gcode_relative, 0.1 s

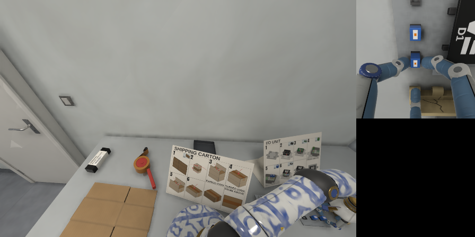R 117 -623 875, 0 0 -100, 76 -65 0, 44, tips 0 -18 147, 17 9 147, -46 26 146. Base. Camera 26 140 1631, 80 -10 -60, -13 -99 0

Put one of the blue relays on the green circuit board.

G91 G1 X0.0 Y0.0 Z0.0 A0.0 B0.0 C0.0 S40.2
